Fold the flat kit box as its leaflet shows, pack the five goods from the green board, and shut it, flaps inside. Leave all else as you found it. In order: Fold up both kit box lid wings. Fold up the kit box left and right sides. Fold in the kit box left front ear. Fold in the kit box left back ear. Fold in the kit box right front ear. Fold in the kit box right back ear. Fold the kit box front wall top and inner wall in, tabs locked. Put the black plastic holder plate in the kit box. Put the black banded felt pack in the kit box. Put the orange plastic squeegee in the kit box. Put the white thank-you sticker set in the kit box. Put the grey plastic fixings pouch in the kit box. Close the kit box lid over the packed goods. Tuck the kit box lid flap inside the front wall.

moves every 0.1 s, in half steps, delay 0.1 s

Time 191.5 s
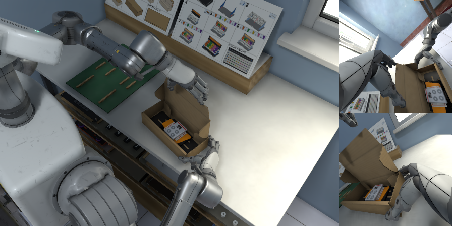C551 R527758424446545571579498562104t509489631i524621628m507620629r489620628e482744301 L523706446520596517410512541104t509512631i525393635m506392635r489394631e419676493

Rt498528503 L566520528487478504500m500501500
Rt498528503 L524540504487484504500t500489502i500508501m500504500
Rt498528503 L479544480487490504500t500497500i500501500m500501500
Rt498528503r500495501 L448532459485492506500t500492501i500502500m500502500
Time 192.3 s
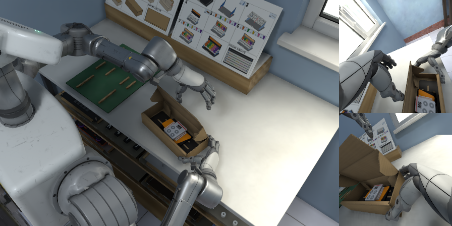C551 R527758424446545571579497562104t509489631i524621628m507620629r489620627e482744301 L521717439510599497403510522089t510501634i525395635m506396635r489394631e415689489

Rt498528503 L446558458476494508500t499504500
Rt498528503 L454568464478494508500
Rt499528503 L460572471480496509500
Rt499528503i499485505 L468576476485496506500
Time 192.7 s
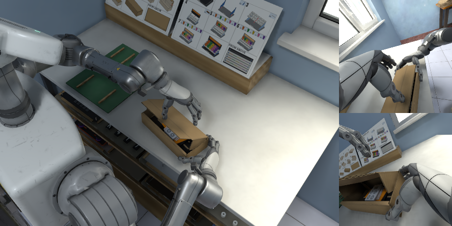C551 R527758424446545571579498562104t509489631i524621628m507620629r489620627e482744301 L511729431504598481402507516093t510504634i525395635m506395635r489394631e406700485

Rt499528503 L475574481491498503500
Rt499528503 L481570482496498501500
Rt499528503 L488552488
Rt499528503 L493526493
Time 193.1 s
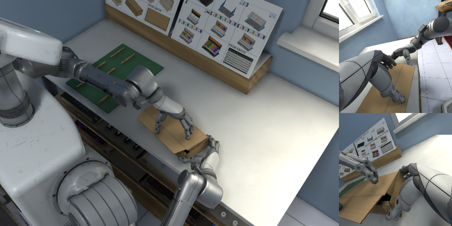C551 R527758424445545571579498562104t509489631i524622628m507620629r489620627e483744301 L506744427502597475401506514093t510505634i525395635m506395635r489394631e400708480

Rt499528503 Lt500499499
Rt499528503
Rt499528503 Lt500499500
Rt499528503 Lt500499500
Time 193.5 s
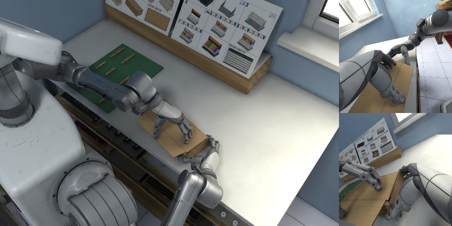C551 R527758424445545571579498562104t509489631i524622628m507620629r489620627e483744301 L506746427502597475401506514093t510504633i525395635m506395635r489394631e400709479

Rt499528503 Lt500498501
Rt499528503 L498500500497498493500
Rt499528503 L496504497491494482500
Rt499528503 L490508498484490473500
Rt499528503 L486512500483488469500t500497500
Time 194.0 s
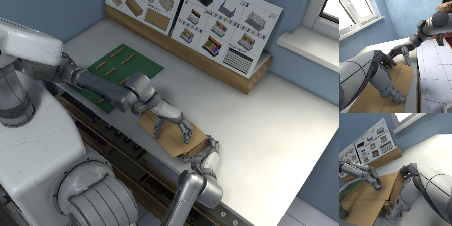C551 R527758424445545571579498562104t509489631i524622628m507620629r489620627e483744301 L506746427510595472402514511093t510505633i525395635m506395635r489394631e393713476

Rt499528503 L484516501483488469500
Rt499528503 L483520503481488468500
Rt499528503 L483522503485488469500t500498501
Rt499528503 L485520504489488472500
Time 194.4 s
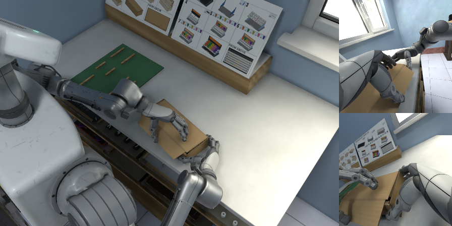C551 R527758424446545571579497562104t509489631i524622628m507620629r489620627e483744301 L504748427531587462406534501090t510501633i525395635m506395635r489394631e378721467

Rt499528503 L490518500494492479500
Rt499528503
Rt499528503 Lt500499500
Rt499528503 L500500500500498498500
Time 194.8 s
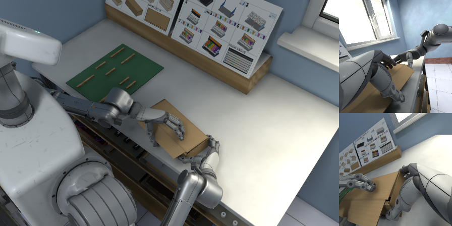C551 R527758424446545571579498562104t509489631i524622628m507620629r489621627e482744301 L502750427543581461411544495091t510503634i525395635m506395635r489394631e372725461

Rt499528503r500495502
Rt499528503
Rt499528503
Rt499528503r500494502 L501494494501504504500
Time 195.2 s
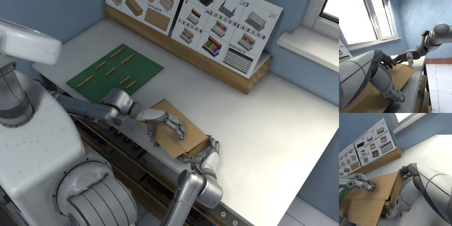C551 R527758424446545571579498562104t509489631i524622628m507620629r489621627e482744301 L502750428543581461411545494091t510503634i525395635m506395635r489394631e372725460

Rt499528503 L502488488505508517500t500499500
Rt499528503 L503482484510512526500t500500499
Rt499528503 L504482487513512529500t500501500e560456561
Rt499528503 L506486489513512529500t500501500
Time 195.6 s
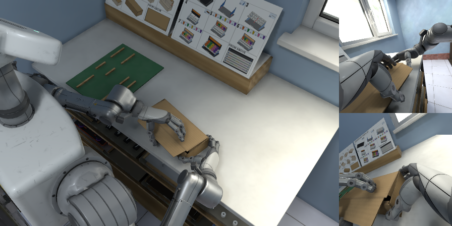C551 R527758424446545571579498562104t509489631i524622628m507620629r489620627e482744301 L503748425531588463406533501091t510502633i525395635m506395635r489394631e381720469

Rt499528503 L508488489513512529500m501500500
Rt499528503 L510488492515510529500
Rt499528503 L513486496518510527500
Rt499528503 L516490503515508521500
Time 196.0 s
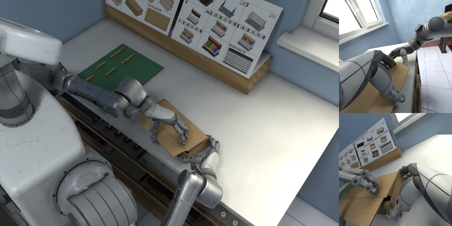C551 R527758424446545571579498562104t509489631i524622628m507620629r489620627e482744301 L504746424510595471401513510093t510503634i525395635m507395635r489394631e395711477

Rt499528503 L516496511507504507500
Rt499528503 L514504515499498494500
Rt499527503 L506510515491494480500t501495501m499499501
Rt499526503i501483506 L500512514488494474500t501493502
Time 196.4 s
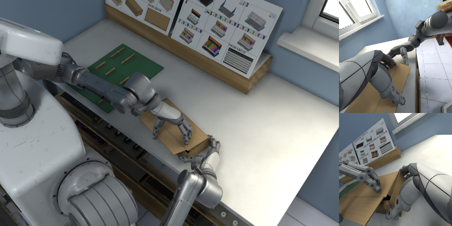C551 R527758424447545572580498560104t509490631i523623627m506621628r488621627e481744302 L506746426507596474401510511098t509509632i525395635m507395635r489394631e396712477

Rt499525502m500492502r501493502 L497510516486494473500t501491502
Rt498525502i501482506 L501506516488494476500t502489502
Rt498525502 L503502517489494480500t502488502
Rt498525502 L506500515491496484500t502487502
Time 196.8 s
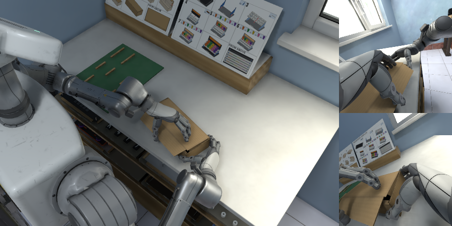C551 R527758424447544572580498560104t509491631i523624627m506621629r488621627e481744302 L506748428524591466404527504098t509509633i525395635m506395636r489394631e386717472

Rt498525502 L508498514492498488500t502486502
Rt497525502 L508496512495500491500t502486502
Rt497525502 Lt502485502
Rt497525502m501492502 L504496503t502486502
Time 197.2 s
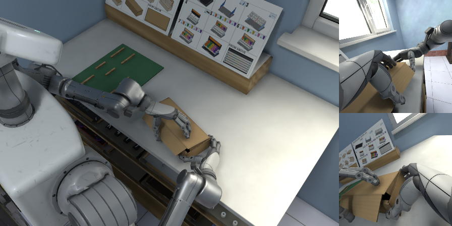C551 R527758424447544572580498560104t509491631i523624627m506621629r488621627e481744302 L508748430530587462405533501095t510505633i525395635m507394636r489394631e384718471

Rt497525502
Rt497525502 Lt502487502
Rt496525502 Lm500501499
Rt496525502
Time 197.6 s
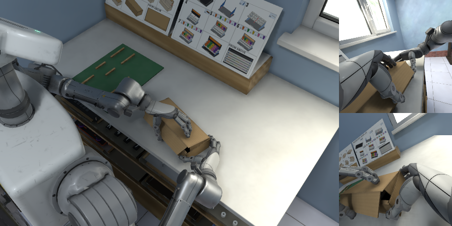C551 R527758424447545572580498560104t509491631i523624627m506622629r488621627e481744302 L508747430530587462406533501093t510503634i525395635m507394635r489394631e383717471

Rt496525502 Lt502488502m499502500
Rt496525502
Rt496525502 Lt502489502
Rt496525502 Lt502490501
